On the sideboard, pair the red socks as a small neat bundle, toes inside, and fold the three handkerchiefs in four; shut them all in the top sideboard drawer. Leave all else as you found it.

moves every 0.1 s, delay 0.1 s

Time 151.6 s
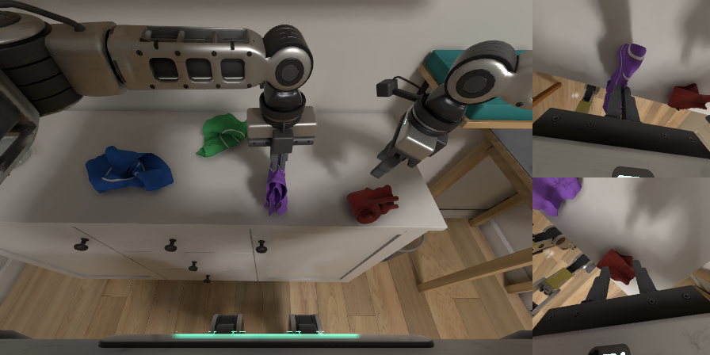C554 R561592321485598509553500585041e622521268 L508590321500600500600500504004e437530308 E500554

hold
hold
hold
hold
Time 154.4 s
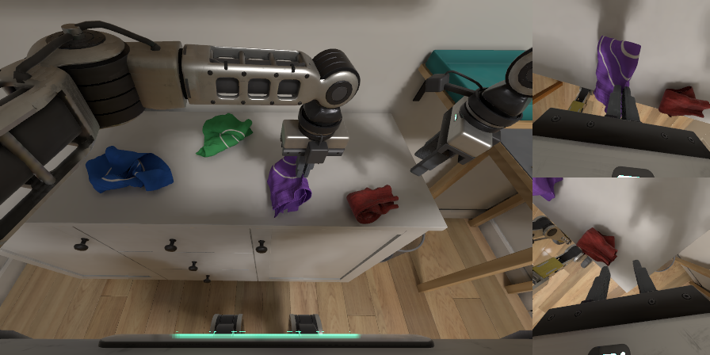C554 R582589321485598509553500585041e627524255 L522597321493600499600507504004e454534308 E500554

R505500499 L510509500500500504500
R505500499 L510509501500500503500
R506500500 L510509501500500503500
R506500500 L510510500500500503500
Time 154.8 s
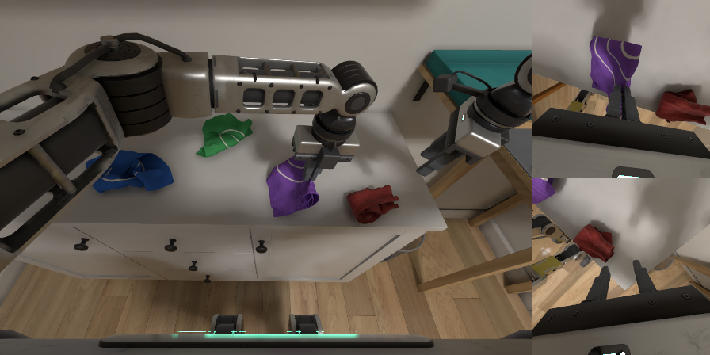C554 R584589321485598509553500585041e628524254 L526602321488599499599512504004e462536306 E500554

R506500500 L510510500500501504500
R505500500 L510510500500501504500
R503500500 L509510500500500503500
L508511500500500503500
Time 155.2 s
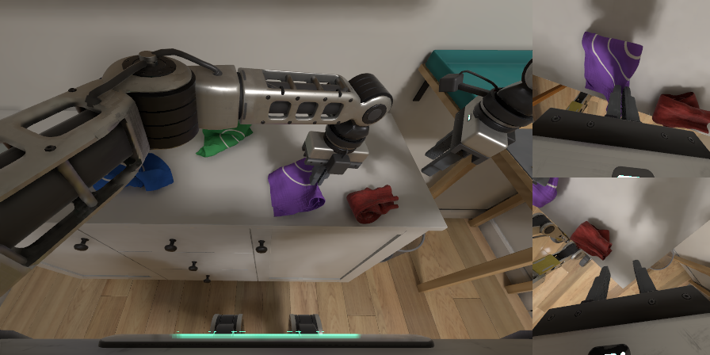C554 R586589320485598509553500585041e628524252 L531606321482598499598518503004e471538303 E500554

L508511501500500504500
L509510500500500504500
L507508499e513523489
L502505500500500501500e504528491
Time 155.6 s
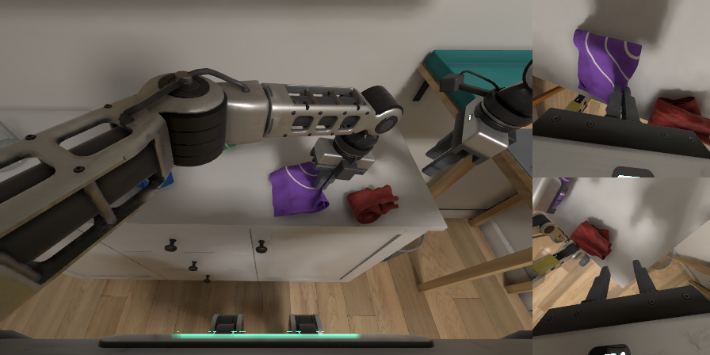C554 R586589320485598509553500585041e628524252 L534610321477597499597523503004e479541299 E500554

R500500500 L499503501500500501500e501518494
hold
hold
L500499500
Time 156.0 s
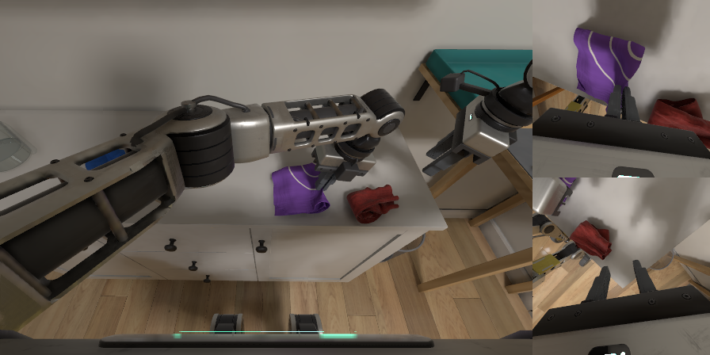C554 R586589320485598509553500585041e628524252 L534611321476597499597524503004e480549296 E500554

hold
hold
hold
L501505500500500499500
L503509501501500497500
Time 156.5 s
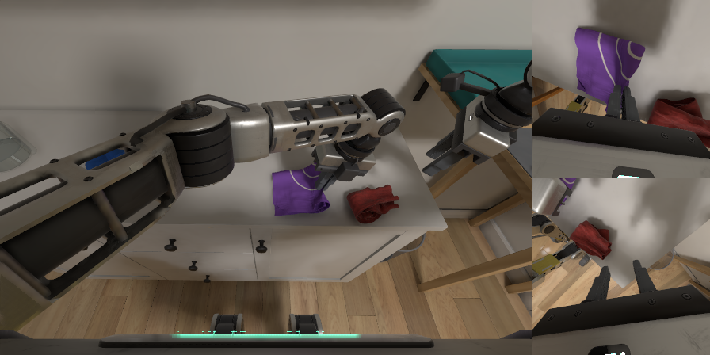C554 R587589320485598509553500585041e628524252 L534611321477597499597523503004e480548296 E500554

L503511501501500496500
L504511500500500496500
L504511501500500497500
L503510501500500497500
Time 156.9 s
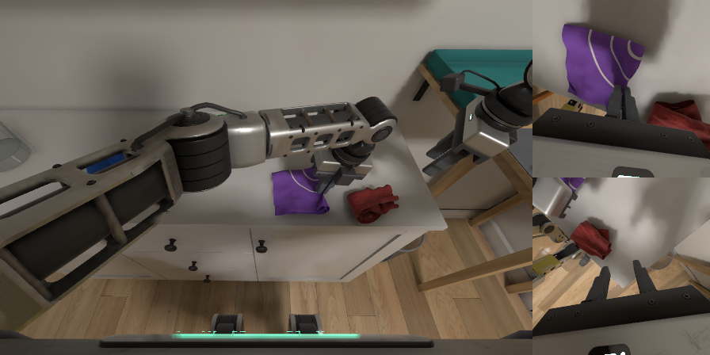C554 R587589320485598509553500585041e628524252 L536616321482598499598518504004e479551296 E500554

L502506500500500498500
L501502500
hold
hold
L501500500500500500510
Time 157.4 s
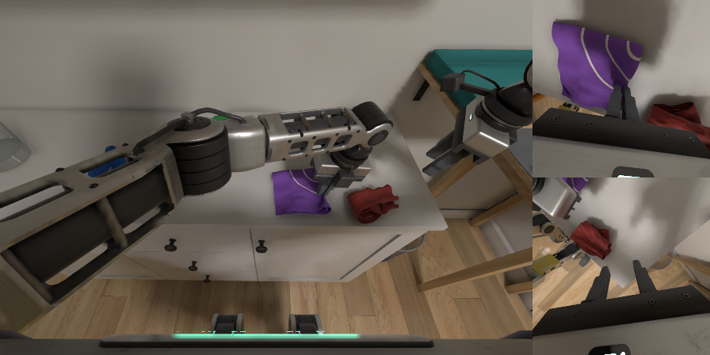C554 R587589320485598509553500585041e628524252 L537618322484599499599516504004e479552295 E500554

L503499500500500500516
L503499500
L502499500500500500510
hold
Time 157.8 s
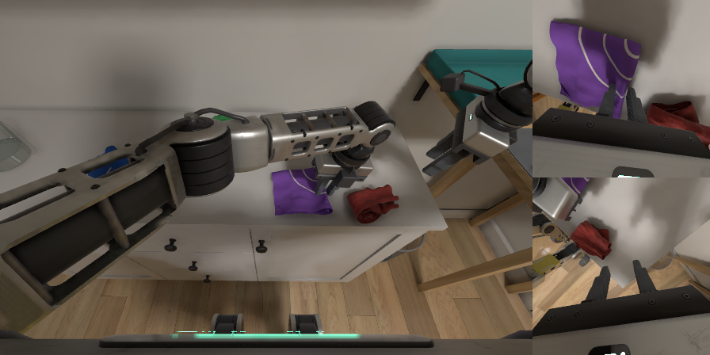C554 R587589320485598509553500585041e628524252 L537618322484599499599516504030e480552295 E500554

hold
L500499500
hold
L500500500
hold
L500499500500500499503
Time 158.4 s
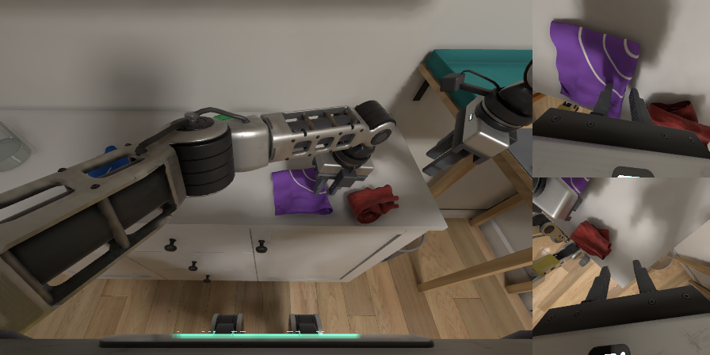C554 R587589320485598509553500585041e628524252 L538617322484599499599516504030e480552295 E500554

L499493499500500498500e490494506
L497486499500500496503e483494510
L496483500501500495500e480495511
L496482500501500494504
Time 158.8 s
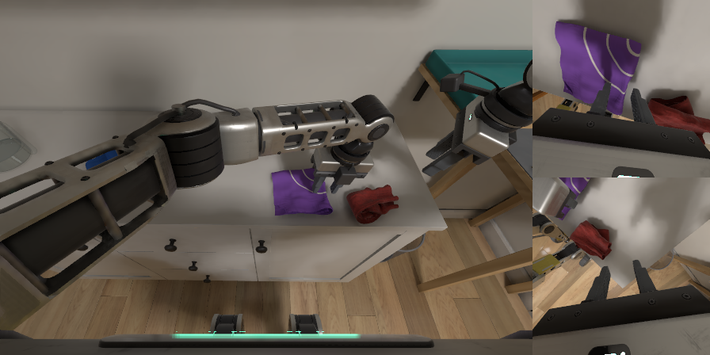C554 R587589320485598509553500585041e628524252 L537614321489599500599511504036e477551297 E500554

L496483499500500494500
L494483499499500495500
L483486501499504497500
L471489503500509498500
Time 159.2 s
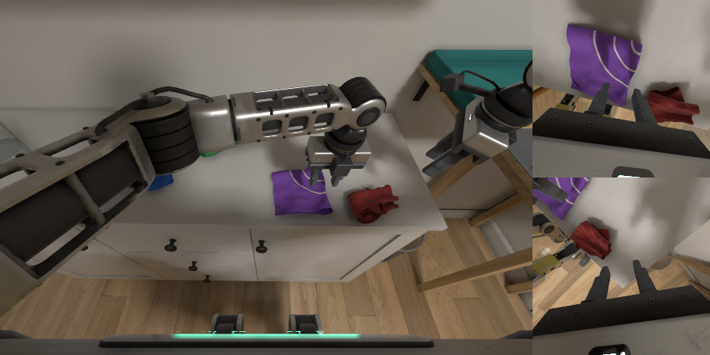C554 R587589320485598509553500585041e628524252 L534606321497600500600503503040e468549301 E500554

L465491504500511499500
L464491504500511500500
L464491504499512500500
L464491504499512499500e463493503
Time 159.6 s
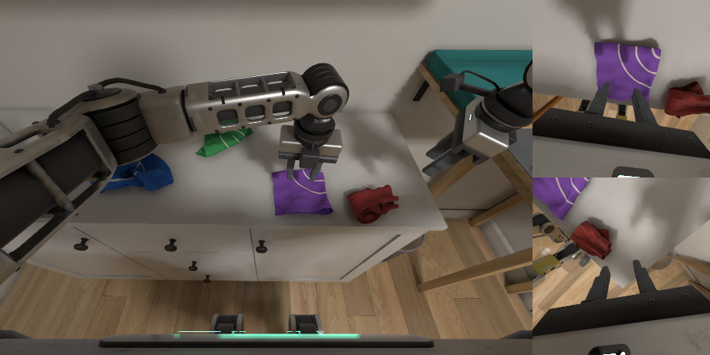C554 R587589320485598509553500585041e628524252 L520602323498600501599502487040e453549305 E500554

L464491504500511499500
L464491504500511500500
L464491503499511500500
L467492504499510499500
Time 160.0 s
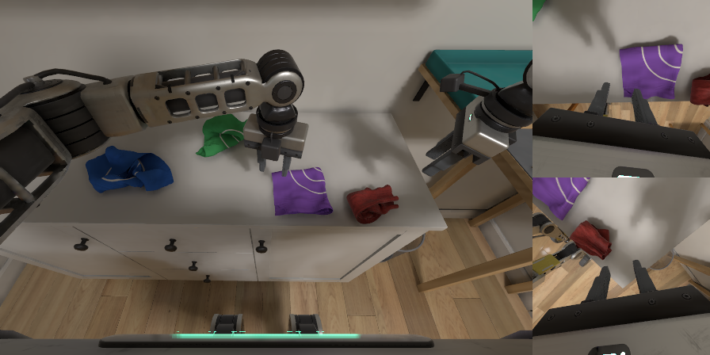C554 R587589320485598509553500585041e628525252 L504598325499600501595501470040e437546306 E500554

L479495503500506499500
L493498501500502500500
L500500500
hold
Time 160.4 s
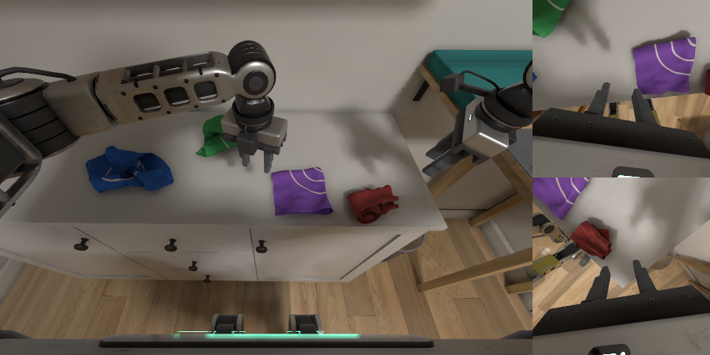C554 R587589320485598509553500585041e628525252 L497596326500600500593500463040e428545304 E500554

L498500500500499500500
L492501501500493500500
L484502501500487500500
L480502502500485500500
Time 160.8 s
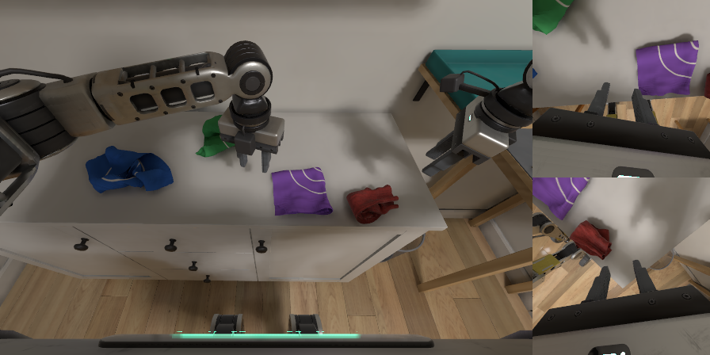C554 R587589320485598509553500585041e628524252 L494597326500600500595500469040e426545304 E500554

L479501502500484500497
L480501502500484500500
L480502502500484500500
L480502502500484500500
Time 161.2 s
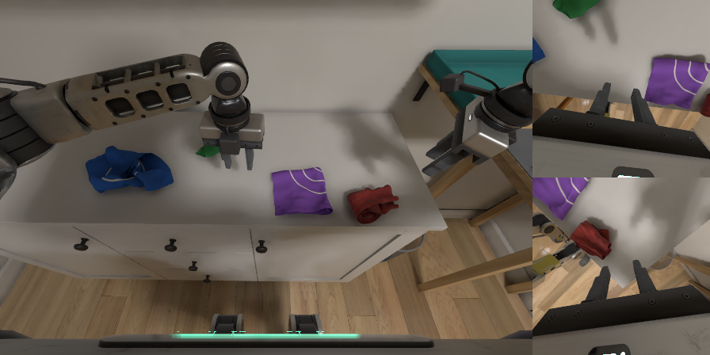C554 R587589320485598509553500585041e628524252 L486597327500600501600500493037e419546301 E500554

L480501501500484500500e484498493
L479501501500484500500e484497493
L479501502500484500500
L480501502499484500500
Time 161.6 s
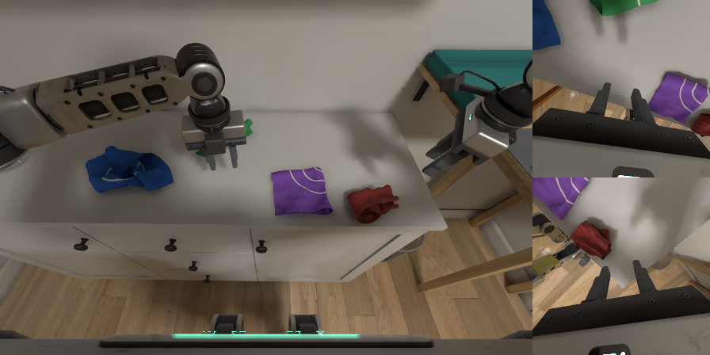C554 R587589320485598509553500585041e628524252 L477598328500600501599500517037e412546298 E500554

L480502502499484500500
L480502502500484500500
L480502502500484500497
L480501502500484501500
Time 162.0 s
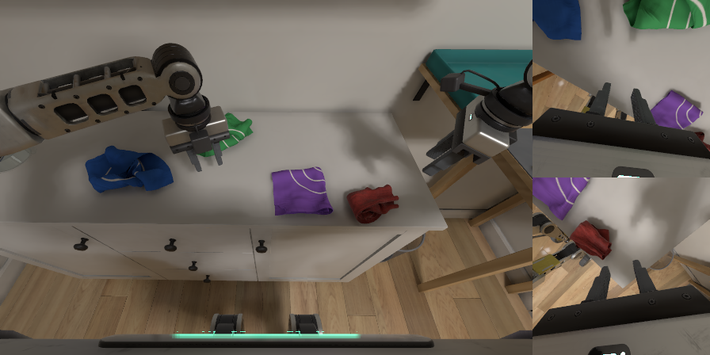C554 R587589320485598509553500585041e628524252 L468598329501600500592499540037e406546294 E500554

L480502502500484501500
L480504502500484500500
L480507502500485500500
L480508502500485500500
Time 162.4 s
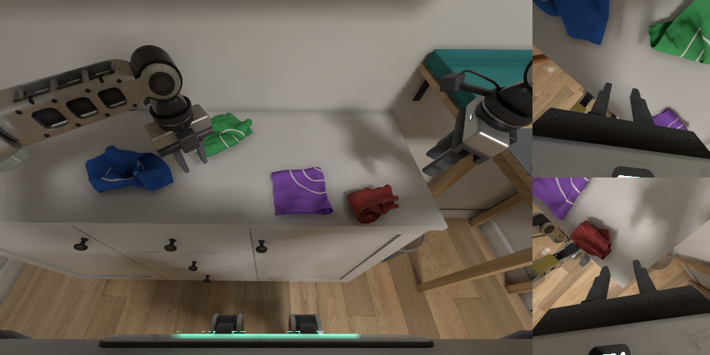C554 R587589320485598509553500585041e628524252 L460600329500600500580500560034e400546290 E500554

L481508503500485500500
L481507503500484500500
L480507502500484500497
L480508502500485500500
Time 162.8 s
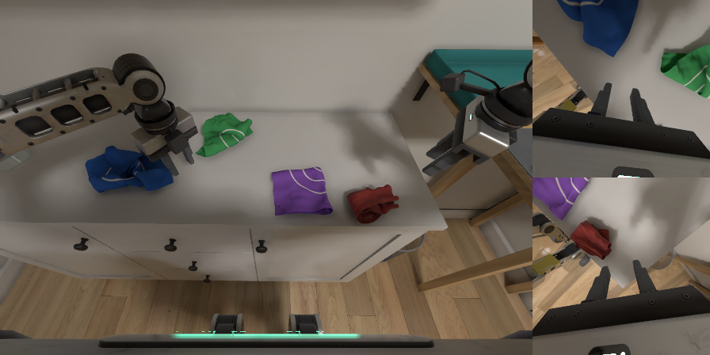C554 R587589320485598509553500585041e628524252 L451603331500600500563500577033e396547286 E500554

L481508502500485500500e491498491
L481508503500484500500
L481508502500484500500
L481508502500485500500
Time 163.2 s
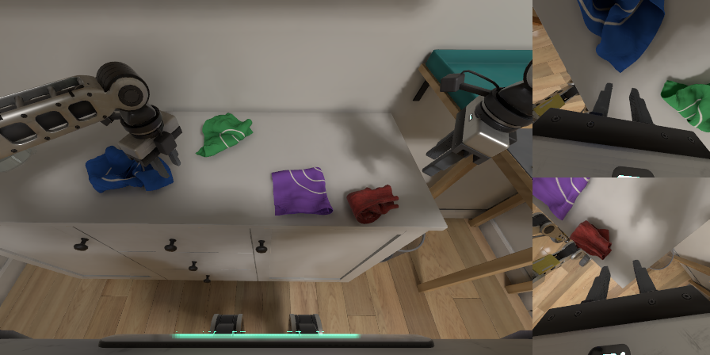C554 R587589320485598509553500585041e628524252 L443606332500600500544500590031e392547282 E500554

L482508502500486500500
L488513502500491500500
L496519501
L500522500
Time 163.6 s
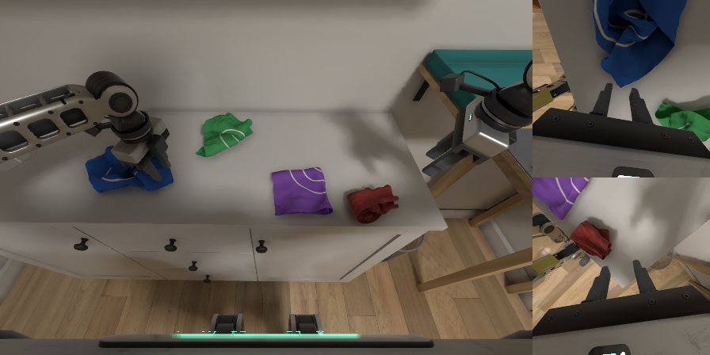C554 R587589320485598509553500585041e628524252 L437611333500600500528500596031e389548278 E500554

L501521500
L501513499
L500504500
L500500500
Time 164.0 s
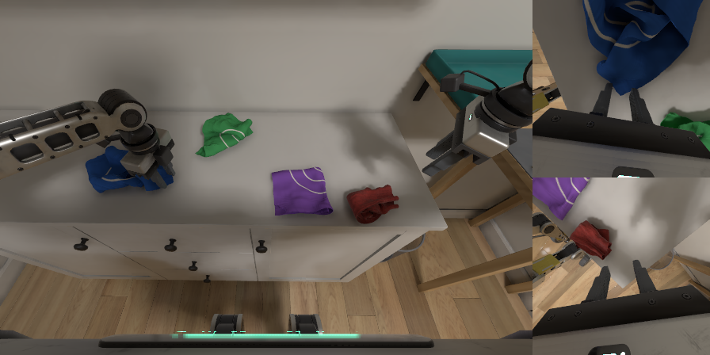C554 R587589320485598509553500585041e628524252 L437618332500600500529500596031e391551278 E500554

hold
L500501500
L500503500
L500505501
L500507501
L500507501
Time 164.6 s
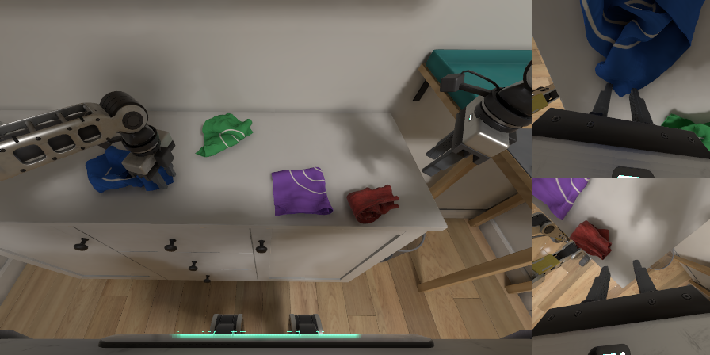C554 R587589320485598509553500585041e628524252 L437620333500600500529500596031e391552278 E500554

hold
L500502500500500500497
hold
hold
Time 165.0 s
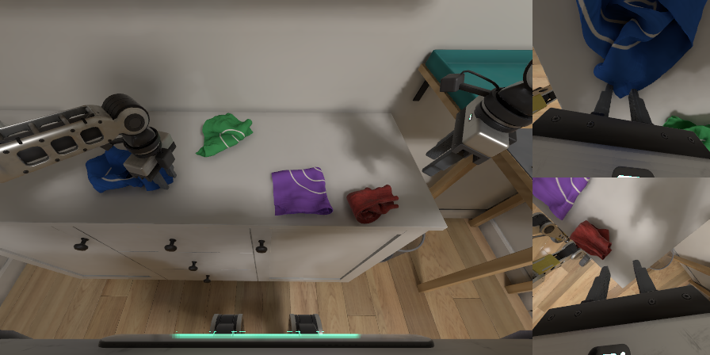C554 R587589320485598509553500585041e628524252 L437621333500600500529500596028e391553279 E500554

hold
hold
L499502500500500500494
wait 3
L500502500500500500492
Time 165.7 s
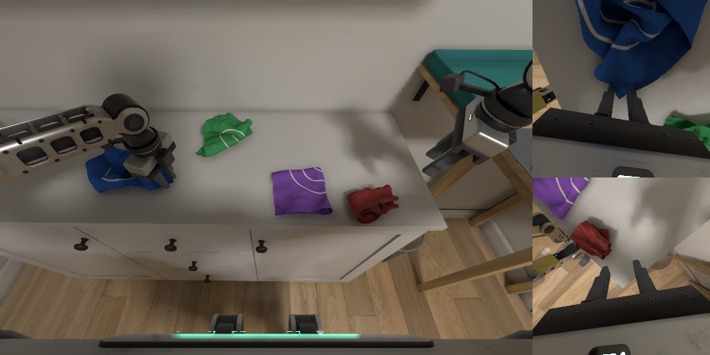C554 R587589320485598509553500585041e628524252 L437621333500600500529500596022e391553279 E500554

hold
hold
hold
L500502500500500500494
hold
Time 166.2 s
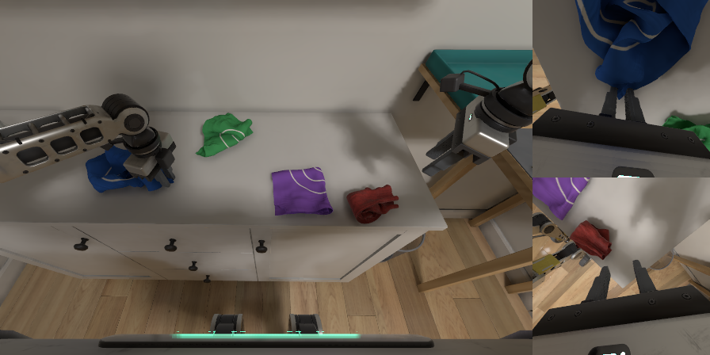C554 R587589320485598509553500585041e628524252 L437621333500600501529499596015e391553279 E500554

hold
hold
L499502499500500500495
hold
hold
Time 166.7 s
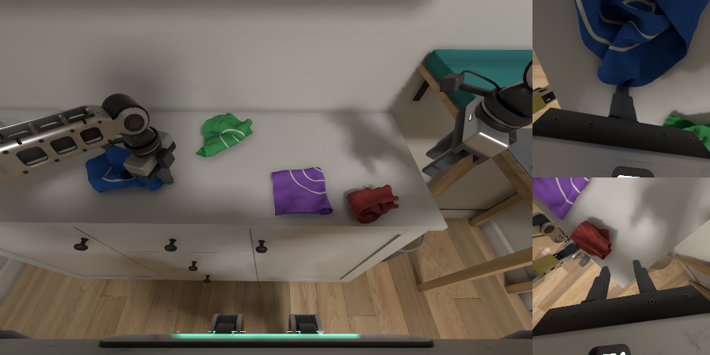C554 R587589320485598509553500585041e628524252 L437621333500600501529499596000e391552278 E500554

hold
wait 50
R493498501500502500500 L500491499499503501500
R487497501500503500500 L501479498499506501500
R484496500500504500500 L502472499500508500500
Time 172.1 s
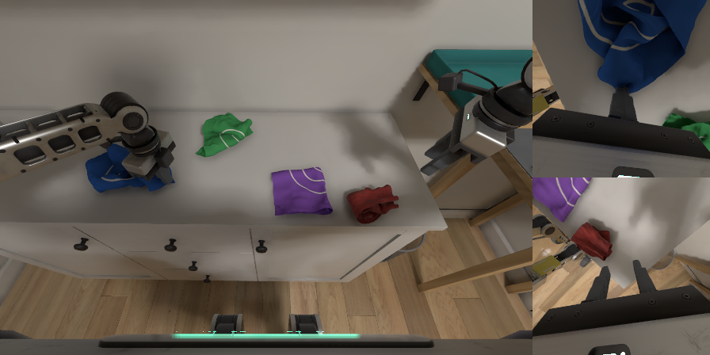C554 R585588321485598510554500584041e628524253 L437618333500600500532500595000e391552278 E500554

R485496500499504500500 L502473498500508500500e495485501
R485496500499504500500 L503473499500508500500e497485503
R484496500500504500500 L503473499500508500500e498489502
R483496500501503500500 L504474498500511501500
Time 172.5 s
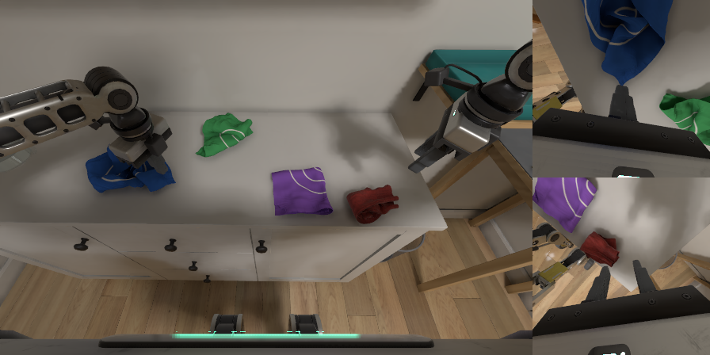C554 R578587321486599510559500581041e627523256 L438606332500600501543500590000e389547279 E500554

R481497499501502501500e496494509 L505475497501514502500
R480498499501502502500 L507475497502515502500
R481498499501502502500 L507475498503515502500
R481499498501502502500 L507475497502515502500
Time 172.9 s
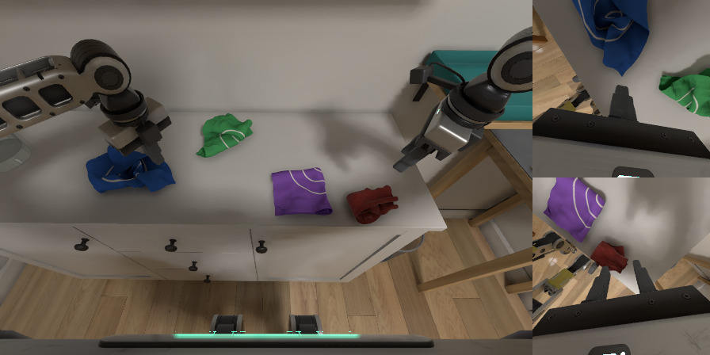C554 R570586320485598512562500578041e626522260 L440596331498600503560499580000e389543280 E500554

R481499498501502502500 L507475497502516502500
R480498498501502502500 L507475498502516502500
R480498498502502501500 L507475498502515502500
R481498499502502501500 L507475497502515502500
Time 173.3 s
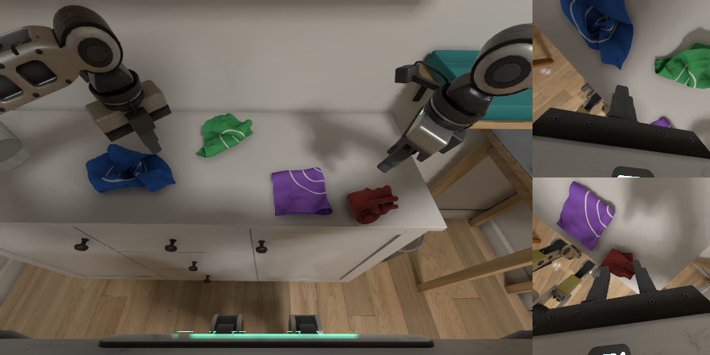C554 R562585320483598514564500577041e624521263 L443585330496600507577498564000e389539281 E500554

R481498499501502502500 L507475497502516503500
R481498499501502502500 L506475497502516503500
R481498499501501502500e494496510 L507475498503515502500
R480499498502501502500e495495509 L508474497504515501500
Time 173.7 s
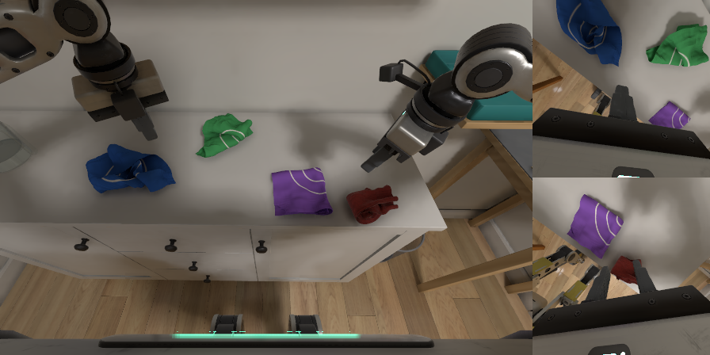C554 R553584319481597516566500575041e622521268 L446574328494599512590500544000e390535283 E500554

R479499498503500503500e494497509 L509473496505516501500
R479500498503500504500 L509472496505516501500
R479501498503500504500 L509473497505516501500
R479500498503500504500 L509473497505516501500
